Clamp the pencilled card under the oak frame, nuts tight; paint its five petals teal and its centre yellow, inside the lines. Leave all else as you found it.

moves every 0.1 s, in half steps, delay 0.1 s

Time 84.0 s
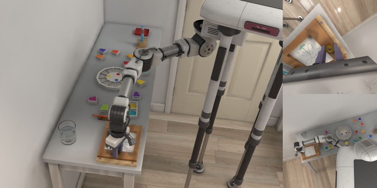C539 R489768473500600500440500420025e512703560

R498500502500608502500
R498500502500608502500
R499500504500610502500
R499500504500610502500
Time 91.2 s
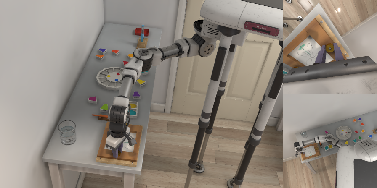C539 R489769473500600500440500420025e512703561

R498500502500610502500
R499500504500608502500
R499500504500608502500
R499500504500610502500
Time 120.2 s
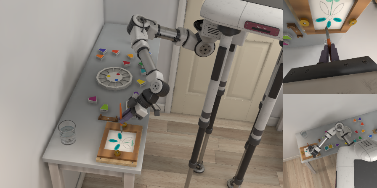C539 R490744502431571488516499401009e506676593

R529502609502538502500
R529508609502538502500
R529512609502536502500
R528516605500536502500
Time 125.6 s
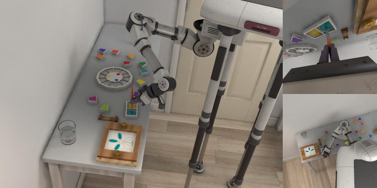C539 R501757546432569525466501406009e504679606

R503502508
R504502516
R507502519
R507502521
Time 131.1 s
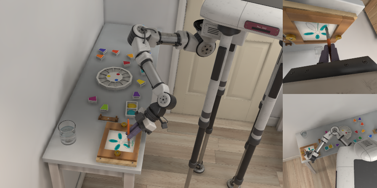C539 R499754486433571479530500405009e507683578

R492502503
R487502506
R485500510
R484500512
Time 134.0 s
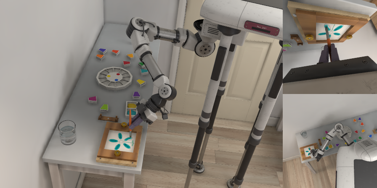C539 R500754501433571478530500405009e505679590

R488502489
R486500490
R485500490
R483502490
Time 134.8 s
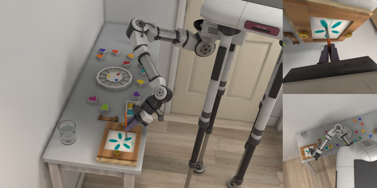C539 R495754497433571479530500405009e505680589

hold
hold
R500490500
R496476501
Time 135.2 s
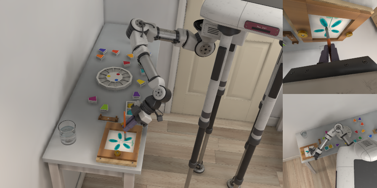C539 R494754497433571479530500405009e505680589

R482454500
R462440501
R432442501500502500500e496498533
R406452503500504500500e489524536
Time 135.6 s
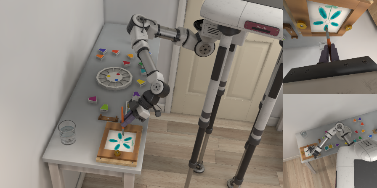C539 R490745497433571478530500405009e506675593

R394462504500504500500e492518527
R392464505500504502500e496504519
R392468505500504502500
R390472505
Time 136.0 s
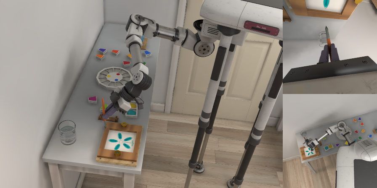C539 R469736498432571481527500404009e504678599

R388478505498504500500
R390482505
R402484503500504502500
R416488503
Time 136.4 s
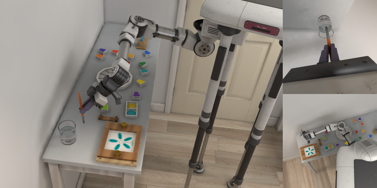C539 R445731499432571482525499403009e504680598

R446500501
R474510500
R492508499
R498504498
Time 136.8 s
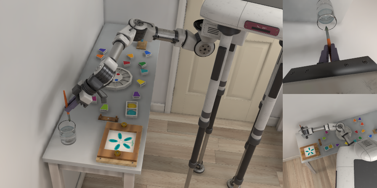C539 R432730500432571483524500403009e503683595

hold
hold
hold
R495508497
R491520493
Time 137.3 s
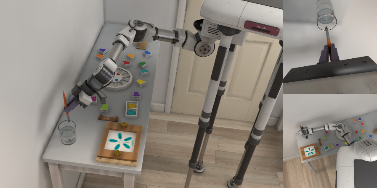C539 R432731499432571483524500403009e503683594

R491544491
R493562493
R497572496
R504570499
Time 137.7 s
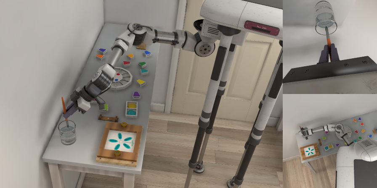C539 R430740498432571484523500403009e503688592

R506554501
R502532502
R493516509
R486504514
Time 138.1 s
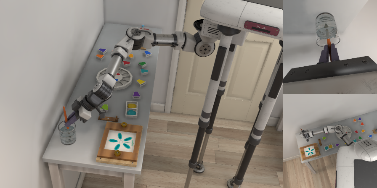C539 R430751498431571484523500403009e502693591

R482500500
R483498482
R502500473
R520500481
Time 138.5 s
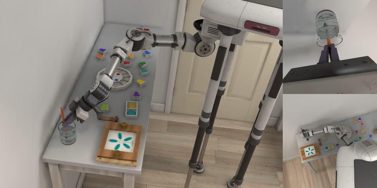C539 R427752498432571484523500403009e502694590

R525500503
R519498520
R500500526
R480500519
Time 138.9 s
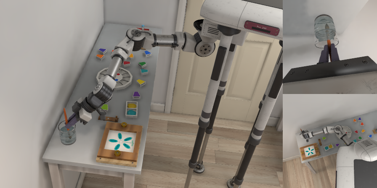C539 R431752497431571484523500403009e502693591

R473500498
R481500480
R502500473
R520500481
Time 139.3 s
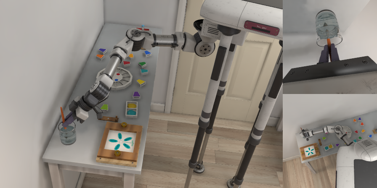C539 R427752498432571484523500403009e502694590

R525500503
R519500520
R500500526
R480500519
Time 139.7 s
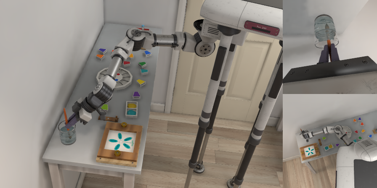C539 R431752497431571483524500403009e502693591

R474500500
R481500480
R502498473
R519498479
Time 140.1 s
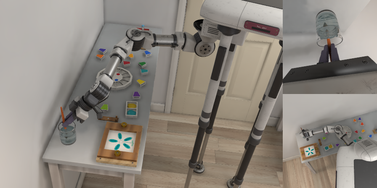C539 R427752498432571484523500403009e502694590

R524500501
R521500519e496496527
R507492519e497496525
R495480505e501492508
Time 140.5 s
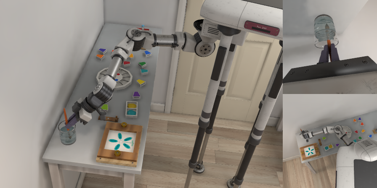C539 R431752497431571484523500403009e502693591

R487460496e503482495
R487442496e503478494
R492432499
R496432501
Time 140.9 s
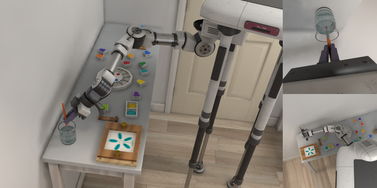C539 R430744498432571483524500403009e502690591

R498448500
R500468500
R500488500
hold
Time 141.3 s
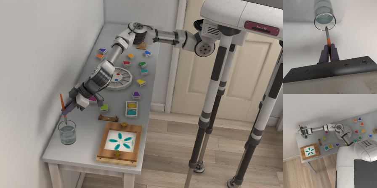C539 R429732498432571483524500403009e503685592

hold
hold
R505492503500502500500
R511488509500504500500
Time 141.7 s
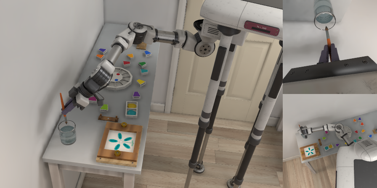C539 R429732498432571483524500403009e503685592

R530492524500508500500
R548500542500510502500
R564506558500514500500
R576508568500518500500
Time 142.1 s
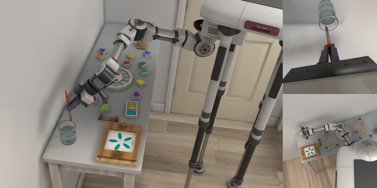C539 R435731503430570487519500402009e503681597

R580510570500520500500
R582512570500520500500
R582514572502520500500
R582516572502520500500e502504542
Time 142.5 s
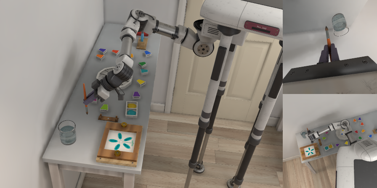C539 R452733517429570496506499400009e505676608

R582518570500520498500e496526545
R582520570500520500500e497522541
R582522570502520500500
R582524570502520500500
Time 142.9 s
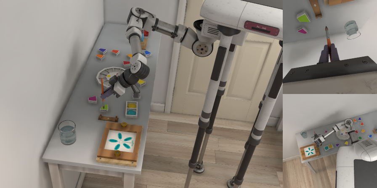C539 R469736532428570506492499400009e505678618

R580526570500520500500e507488519
R580528570500520500500e506488515
R582530570502520500500
R578530568502518500500
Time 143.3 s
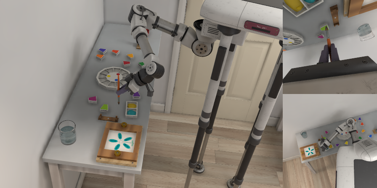C539 R487741547429569515478499402009e506676622

R566530558502516500500e498506502
R555532545500514498500e499502494
R534528526
R514522510
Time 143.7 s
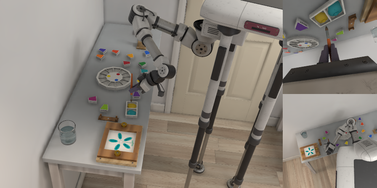C539 R501748559431569524467499406009e506677623

R502514502502502500500
R500508500
R500502500500500500500
hold
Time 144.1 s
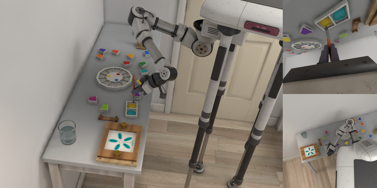C539 R503751560432569525465500406009e506678622

hold
hold
R498502500
R498506500
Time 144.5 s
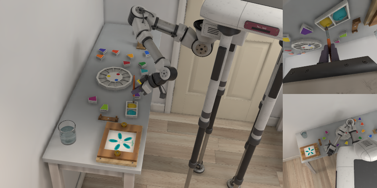C539 R503751561432569525466500406009e506678622

R498510502
R496510503
R496510501
R498510500
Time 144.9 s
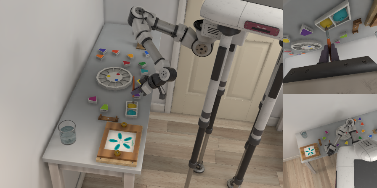C539 R502753561432569525466500406009e505679622

R498510502
R496510503
R498510500
R500510500
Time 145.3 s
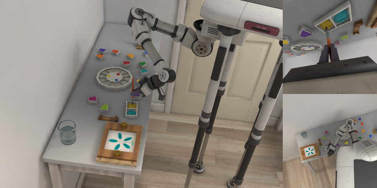C539 R501755561432569525466500406009e505680622

R500510500
R500510500
R500500500
hold
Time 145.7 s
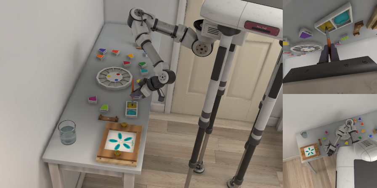C539 R501757561432568525465500406009e505681621

hold
hold
hold
hold
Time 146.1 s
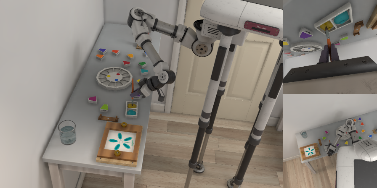C539 R501757561432569525466500406009e505681622

R503500504
R503502508
R504502514
R504502514
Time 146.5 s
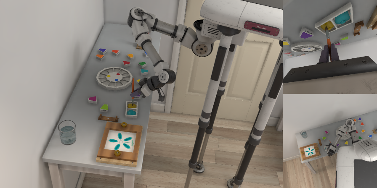C539 R502757562432569525466500406009e505681622

R501502504
R497502492
R494502485
R491502481
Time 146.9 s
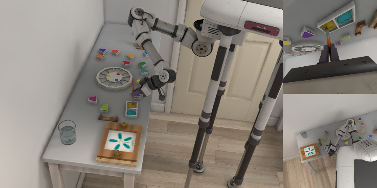C539 R502757563432569525466500406009e505680623

R491502481
R494502483
R497502494
R503502508
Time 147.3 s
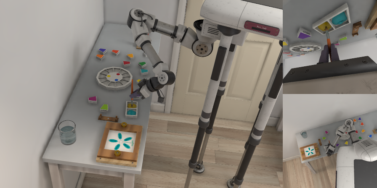C539 R501757559432569525465500406009e504681620

R506502517
R507502521
R507502521
R504502518
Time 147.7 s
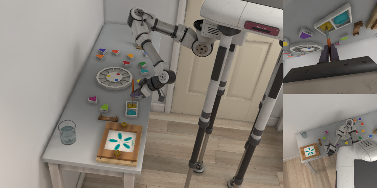C539 R502757561432569524466499406009e505680622

R501502506
R495502493
R492502483
R491502481
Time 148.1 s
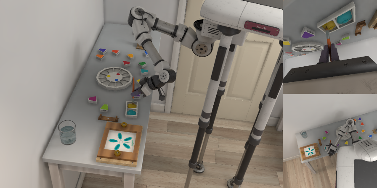C539 R502757563432569525466500406009e505680623

R493502481
R494502483
R497502496
R503502510
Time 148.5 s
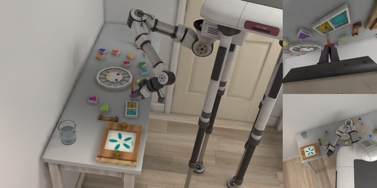C539 R501757559432569525465500406009e504681619

R506502517
R507502521
R505502520
R504502518
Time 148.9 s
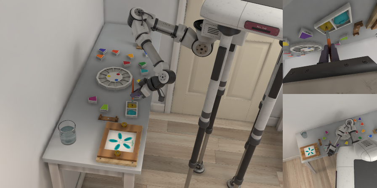C539 R502757561432569524466499406009e505680622

R501498508
R498492500
R497492496
hold
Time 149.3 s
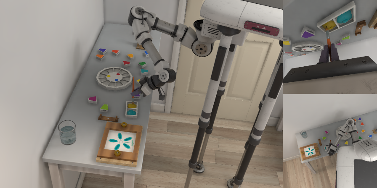C539 R502756563432569525466500406009e506679623

hold
R500490498e501502504
R499480494500498500500
R493468479500492500500
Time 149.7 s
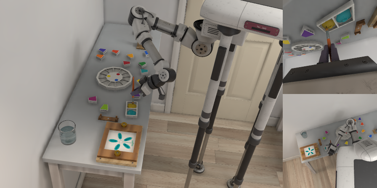C539 R502755563432569525466500406009e506679624

R488460457500486500500
R480464428500478500500
R475472406500470500500
R474480397500466498500
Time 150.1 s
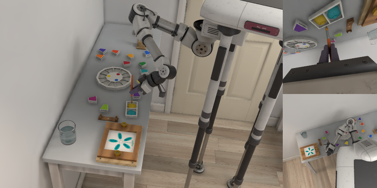C539 R500748554430569518475500403009e506675621

R475482392498466498500
R477488392498468500500
R479492392500470500500e491512451
R481498392500470498500
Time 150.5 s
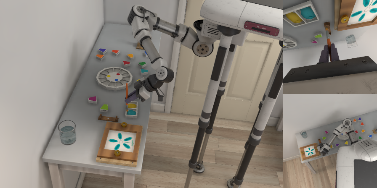C539 R494744531428570501499500400009e506673611

R483502391498472498500
R483504391498474500500
R486506395500474500500
R488520415500478500500
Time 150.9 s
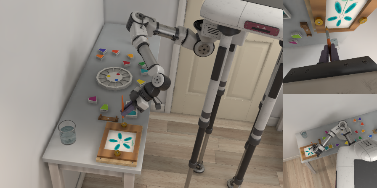C539 R491743508430570487519500402009e505677599

R492532441500484498500
R496532468
R499526490
R500516500
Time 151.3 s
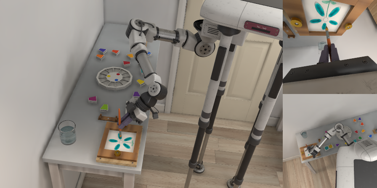C539 R489748494433571479530500405009e504681591

R500506500
hold
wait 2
R500502502
R500506502
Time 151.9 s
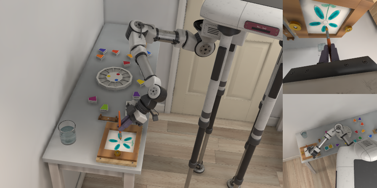C539 R489751494433571479530500405009e504682590

R500508502
R500510500500500498500
R500510500
R500510500
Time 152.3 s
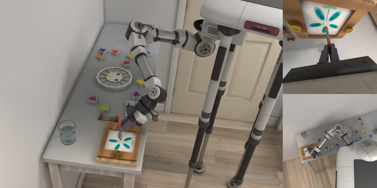C539 R489752494433571479530500405009e504683590

R500510500
R500510500
R500510500
R500500500
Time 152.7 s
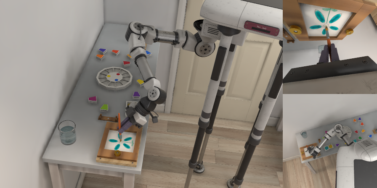C539 R489754494433571479530500405009e504684590

hold
hold
hold
hold
